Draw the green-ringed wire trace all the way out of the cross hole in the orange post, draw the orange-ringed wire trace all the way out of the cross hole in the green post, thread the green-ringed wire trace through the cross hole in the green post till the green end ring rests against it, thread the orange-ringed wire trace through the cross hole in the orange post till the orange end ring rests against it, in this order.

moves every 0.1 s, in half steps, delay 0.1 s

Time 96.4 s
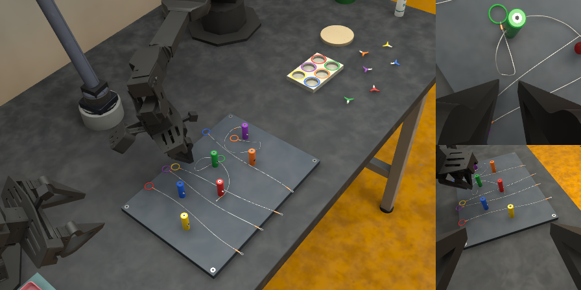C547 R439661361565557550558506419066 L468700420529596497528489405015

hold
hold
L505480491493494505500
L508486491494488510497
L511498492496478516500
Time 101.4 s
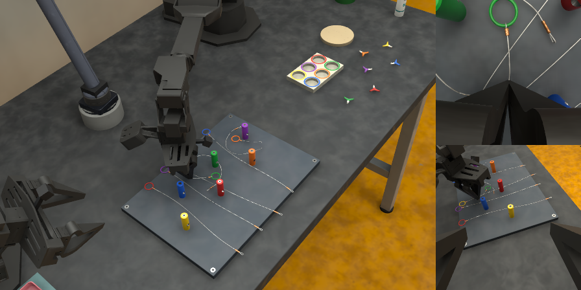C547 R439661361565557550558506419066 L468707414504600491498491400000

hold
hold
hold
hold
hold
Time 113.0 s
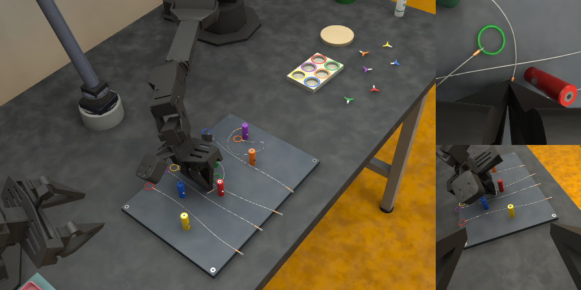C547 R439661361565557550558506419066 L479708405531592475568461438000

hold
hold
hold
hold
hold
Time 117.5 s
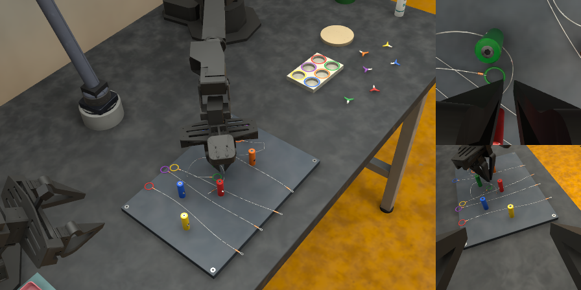C547 R439661361565557550558506419066 L486703415502599486600499507008

L507492499497508501500
L506496497
L505498496
L505500496497502501500
hold
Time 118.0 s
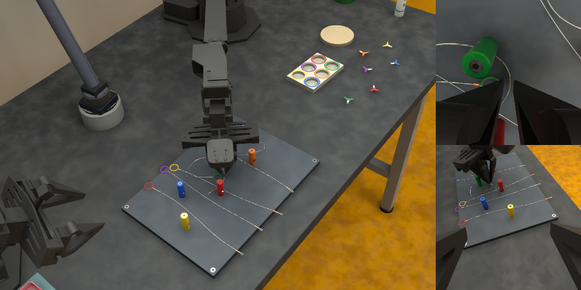C547 R439661361565557550558506419066 L486706416501599487600500502008

hold
hold
hold
L504484493496500500492
hold
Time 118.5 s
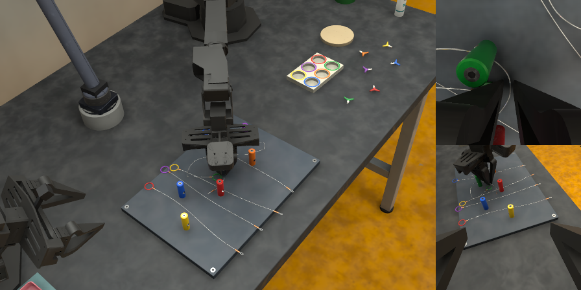C547 R439661361565557550558506419066 L486708416500599488600500501008

hold
hold
hold
hold
hold
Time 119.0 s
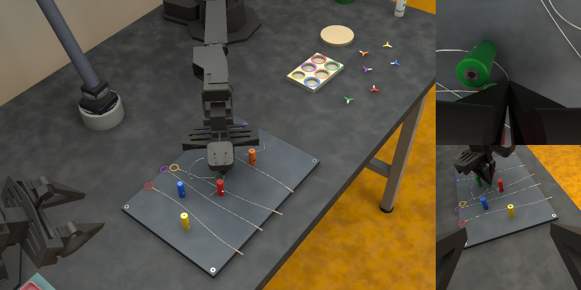C547 R439661361565557550558506419066 L486708416500599488600500501000

hold
hold
hold
hold
hold
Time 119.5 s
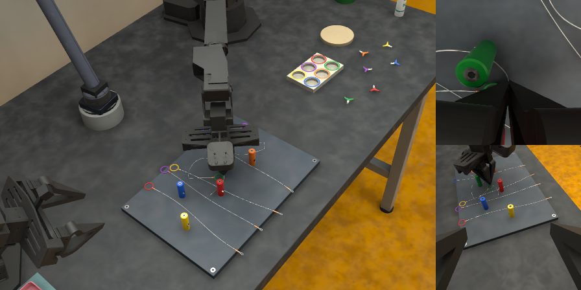C547 R439661361565557550558506419066 L486708416500599488600500501000

hold
hold
hold
hold
hold
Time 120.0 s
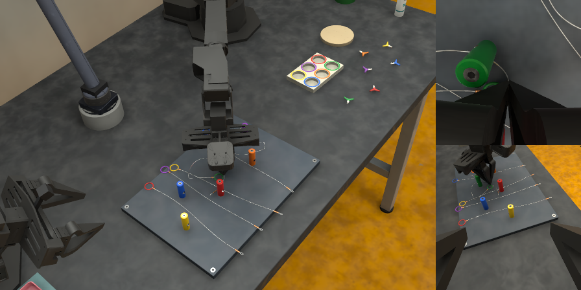C547 R439661361565557550558506419066 L486708416500599488600500501000

hold
hold
hold
hold
hold
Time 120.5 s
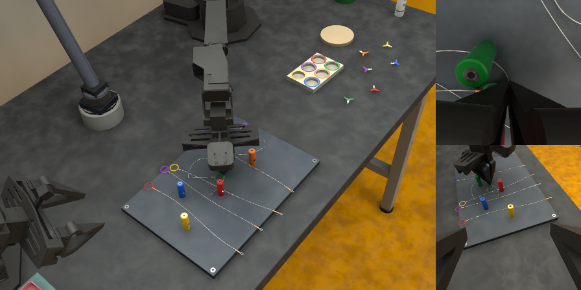C547 R439661361565557550558506419066 L486708416500599488600500501000

hold
hold
hold
L504482493
L504474489493496501500
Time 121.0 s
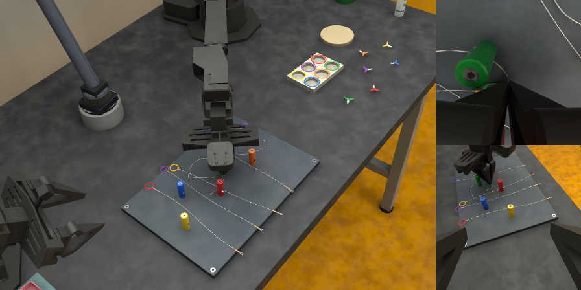C547 R439661361565557550558506419066 L486708416500599488600500501000

L505468482492494502500
L509462475492490502500
L513458468489486503500
L517458466489484503500
L520458465489482503500
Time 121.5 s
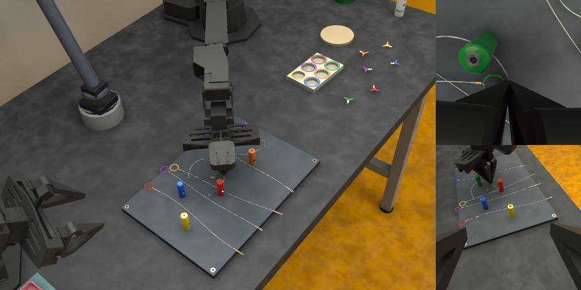C547 R439661361565557550558506419066 L486706414500599487600501505000

L519456462487484502500
L518452464486486501500
L516436463481492501500
L514420462475496500500
L511418460473500499500
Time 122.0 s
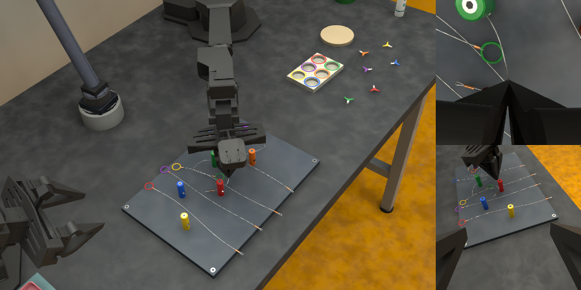C547 R439661361565557550558506419066 L489702409500598482599502513000

L508420461471502498500
L504420461471504498500
L498422462471508498500
L493424464472510496500
L487426465472514496500
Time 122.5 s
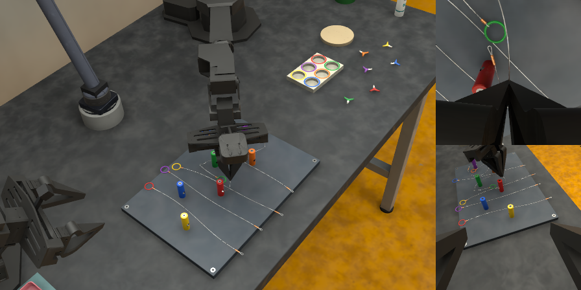C547 R439661361565557550558506419066 L490699404501596473599502512000

L485430466472514496500
L481434469474516497500
L481438476479512497500
L484440480480510498500
hold
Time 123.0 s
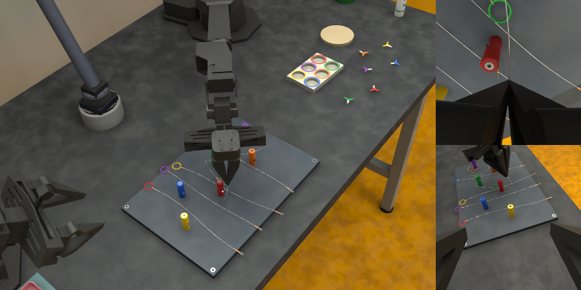C547 R439661361565557550558506419066 L488696399501593463600501503000

hold
hold
hold
hold
hold
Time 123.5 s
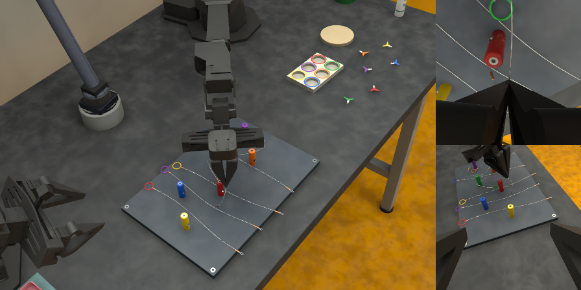C547 R439661361565557550558506419066 L488696398501592461600500502000

hold
hold
hold
hold
hold
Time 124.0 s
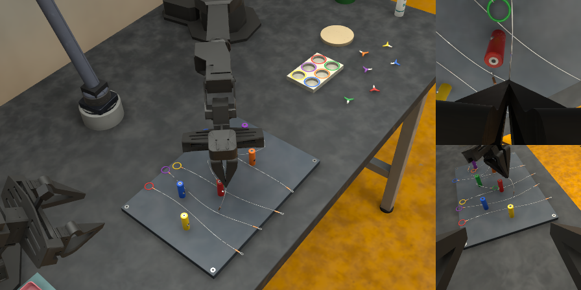C547 R439661361565557550558506419066 L488696399501592461600500502000

hold
hold
hold
hold
hold
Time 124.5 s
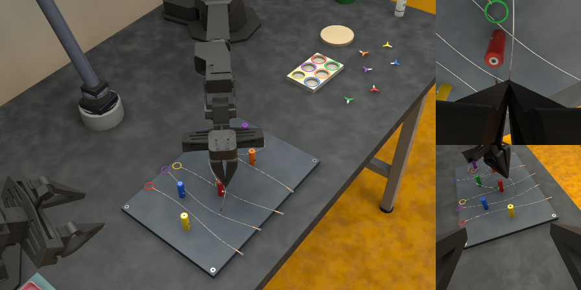C547 R439661361565557550558506419066 L488696399501592461600500502000

hold
hold
hold
L495446493490500501500
L498448492487498502500
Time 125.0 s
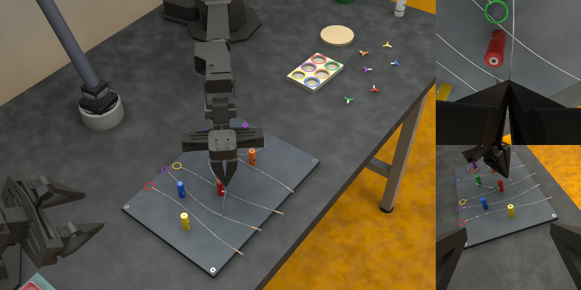C547 R439661361565557550558506419066 L488696399501592461600500502000

L500448491485494503500
L506446490481492505500
L508440486478490506500
L509436484476490505500
L513436485476488505500
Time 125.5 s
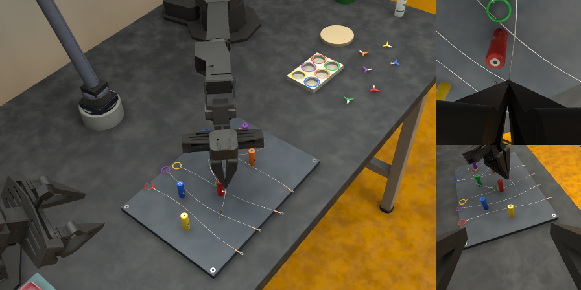C547 R439661361565557550558506419066 L488697398500591458600502504000

L512436486477490503500
L512438486479490504500
L511438488480492503500
L513440489482492504500
L513440489482492504500
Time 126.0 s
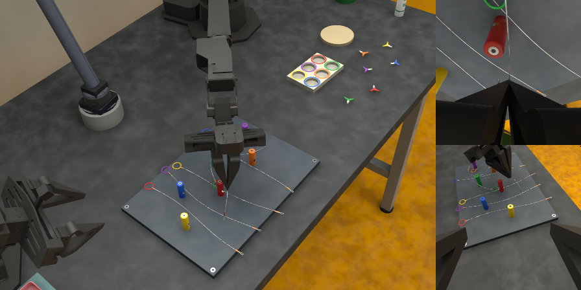C547 R439661361565557550558506419066 L489696397501587451599505510000

L514442487484492505500
L512442486484492505500
L511442488485492503500
L511444488485492503500
L510442490
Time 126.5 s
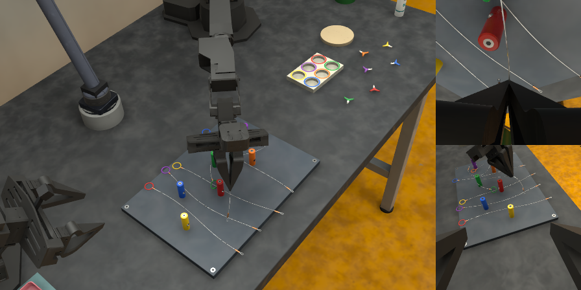C547 R439661361565557550558506419066 L490695396501585448599507514000

L510440490486496501500
hold
hold
hold
L508442493
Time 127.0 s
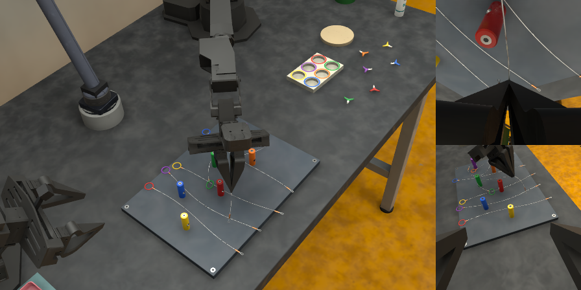C547 R439661361565557550558506419066 L490696395501584446598508515000

hold
hold
hold
hold
hold
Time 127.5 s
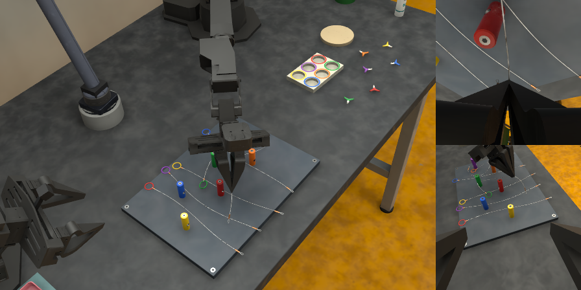C547 R439661361565557550558506419066 L491696395501584446598508515000

hold
hold
hold
hold
hold
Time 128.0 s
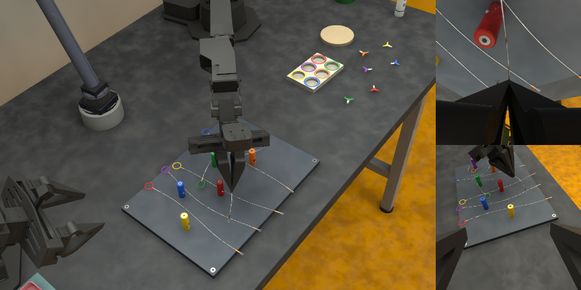C547 R439661361565557550558506419066 L491696395501584446598508515000

hold
hold
hold
hold
hold
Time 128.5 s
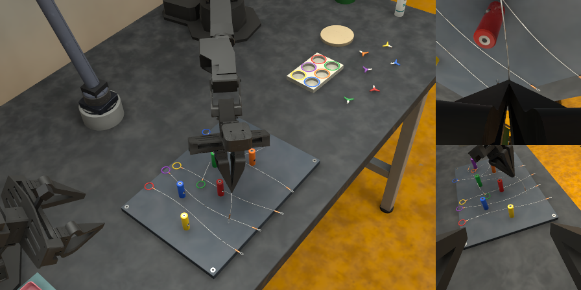C547 R439661361565557550558506419066 L491696395501584446598508515000

hold
hold
hold
hold
hold
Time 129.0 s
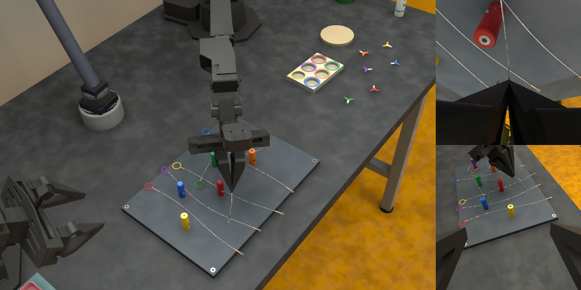C547 R439661361565557550558506419066 L491696395501584446598508515000

hold
hold
hold
hold
hold
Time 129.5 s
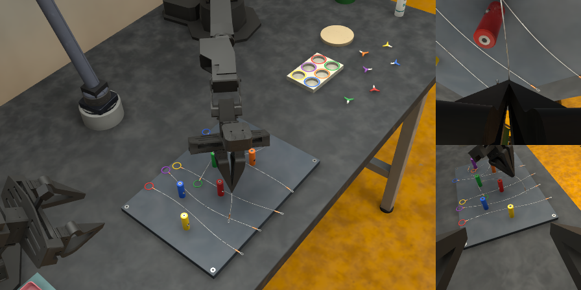C547 R439661361565557550558506419066 L491696395501584446598508515000

hold
hold
hold
hold
hold
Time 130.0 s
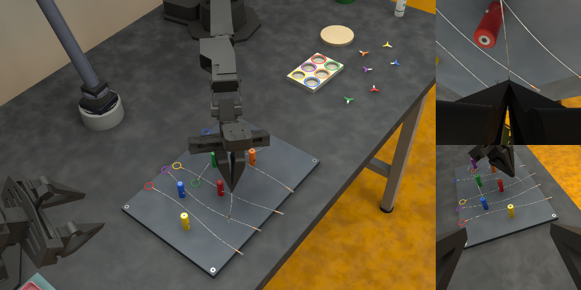C547 R439661361565557550558506419066 L491696395501584446598508515000

hold
hold
hold
hold
hold
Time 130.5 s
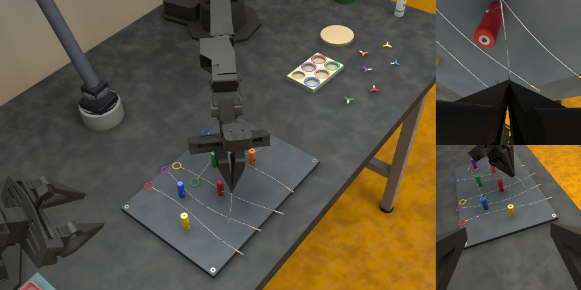C547 R439661361565557550558506419066 L491696395501584446598508515000

hold
hold
hold
hold
hold
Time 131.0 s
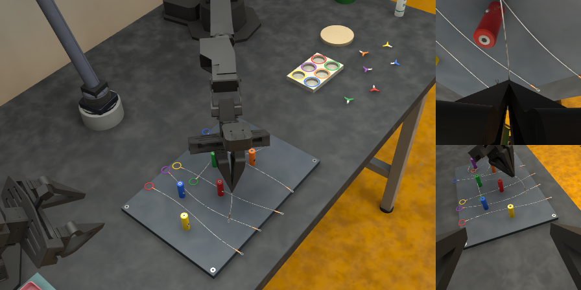C547 R439661361565557550558506419066 L491696395501584446598508515000

hold
hold
hold
hold
hold
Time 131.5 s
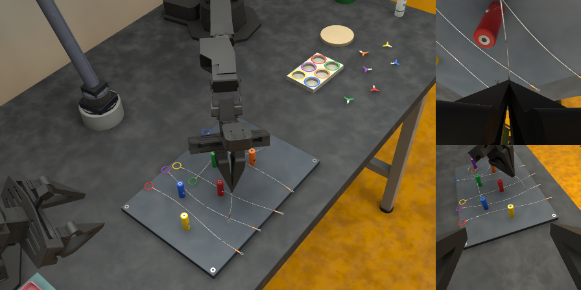C547 R439661361565557550558506419066 L491696395501584446598508515000

hold
hold
L506444490
L506450490490498501500
L507456488492496502500
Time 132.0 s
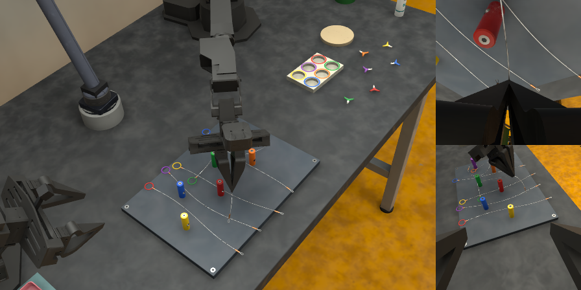C547 R439661361565557550558506419066 L491696395501584446598508515000

L510464487
L511466485492494502500
L513472485
L513470485492492502500
L515468486
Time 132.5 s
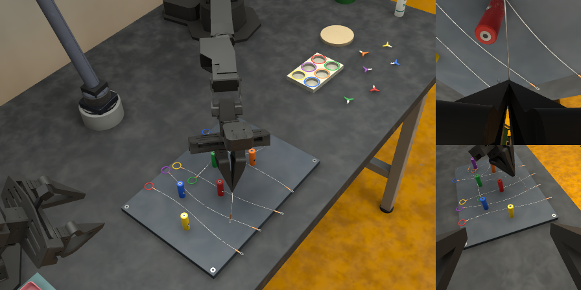C547 R439661361565557550558506419066 L491695395501584446598509517000

L514466487492492502500
L514466487492494502500
L515464486492494502500
L515466486492494502500
L515466486492494502500
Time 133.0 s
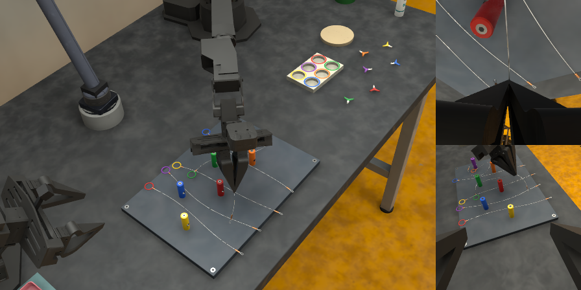C547 R439661361565557550558506419066 L492695394502584446597510520000

L514468487492494502500
L514468487492494502500
L516468488494494503500
L516468488494494503500
L517468487494494503500
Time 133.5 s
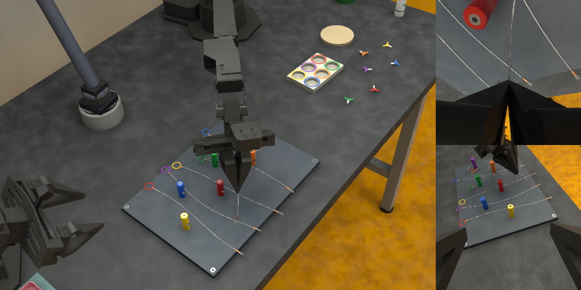C547 R439661361565557550558506419066 L494695394503584446597512523000

L517468487492492502500
L516468488
L514466487492494502500
L514466487492494502500
L516466488
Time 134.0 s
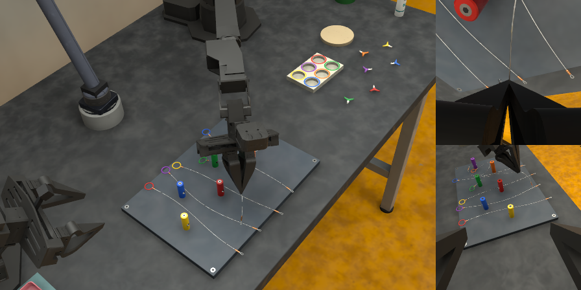C547 R439661361565557550558506419066 L495695393503584446596513526000

L518466489492494502500
L518466489492494502500
L516466488492494502500
L517468487492494502500
L520468486492494502500
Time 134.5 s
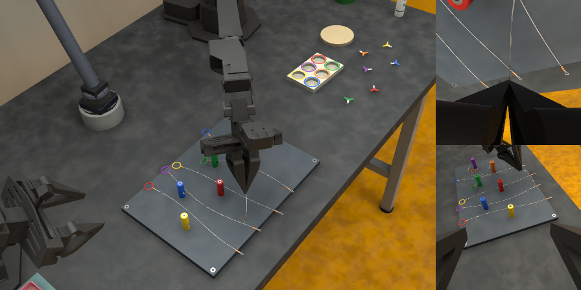C547 R439661361565557550558506419066 L497694393504584445595514528000

L523468483
L526466482490494501500
L527466481490494501500
L527466481488494500500
L524464481
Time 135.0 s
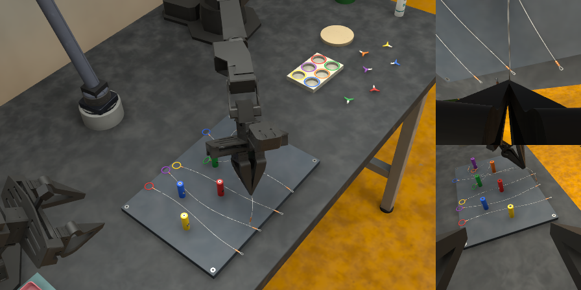C547 R439661361565557550558506419066 L500694391504583445594515530000

L525464484488494500500
L522464485
L520466486
hold
hold
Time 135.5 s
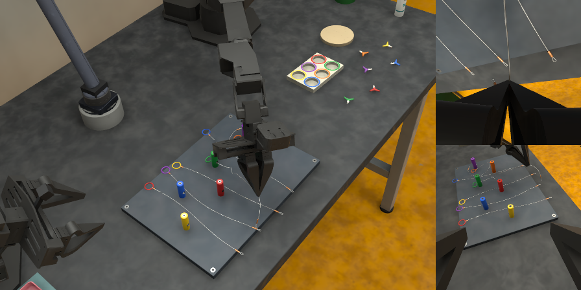C547 R439661361565557550558506419066 L504693390506582443593516532000

L508466491
hold
hold
hold
hold
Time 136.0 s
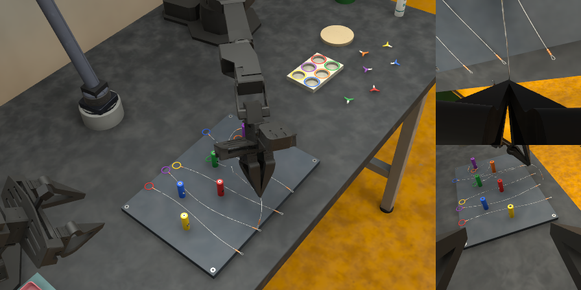C547 R439661361565557550558506419066 L504693390506582443593516532000

hold
L504472493495502497500
L499476493496508495500
L493484492499518490500
L486490492500528484500
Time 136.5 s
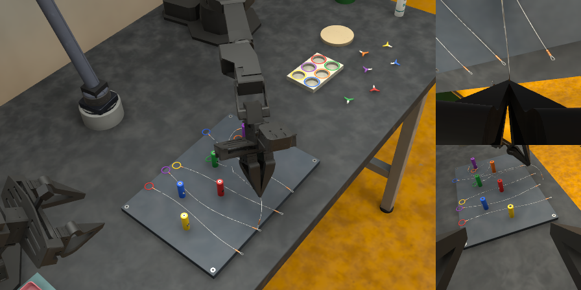C547 R439661361565557550558506419066 L504694390506582443594515531000

L486496492502534480500
L483500493502538476500
L482500492502540476500
L481500494502540476500
L480498495502540476500
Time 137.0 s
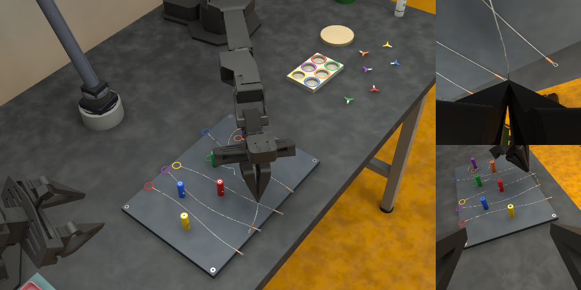C547 R439661361565557550558506419066 L503699390504585447599501510000

L479498497504540477500
L478496499503538479500
L477496501504536481500
L479492500501528487500
L483492502501520489500
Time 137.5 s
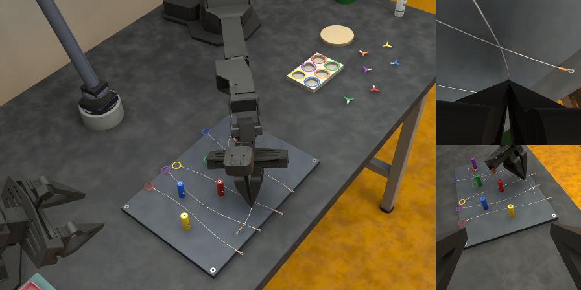C547 R439661361565557550558506419066 L500704392504588452598487483000

L487488499
L491488500499506497518
hold
hold
hold
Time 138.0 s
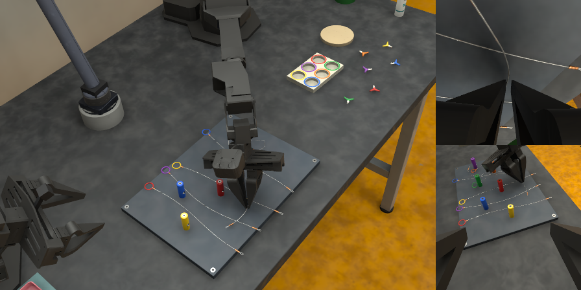C547 R439661361565557550558506419066 L498705392503589454595483475009

hold
hold
hold
hold
L495460497494502499500
L497436498
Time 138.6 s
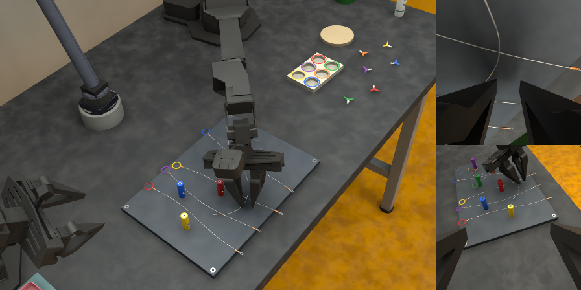C547 R439661361565557550558506419066 L498706392503589454595483475018

L498412503492504498500
L501386510494506499500
L502368522496510500500
L503370536503514499500
L505384553510516499500
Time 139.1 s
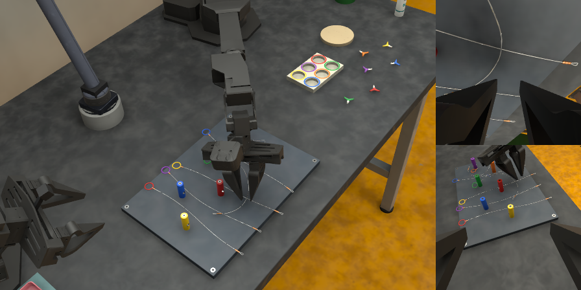C547 R439661361565557550558506419066 L497700395502590456594484471018

L506402567519520499503
L502418577523522499500
L502430582527524497500
L500438585528526495500
L498444586527528492500
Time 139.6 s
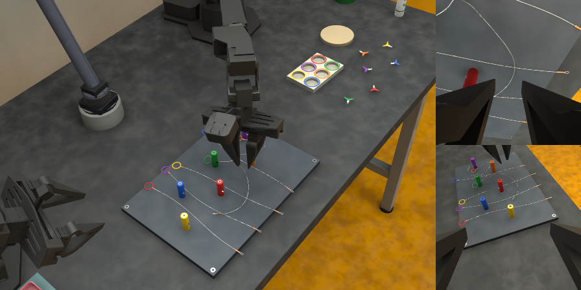C547 R439661361565557550558506419066 L497691408498596473589490456021

L495448587526530490500
L493454586526532487500
L486462582523534483500
L481468579521536480500
L476472579515536477500
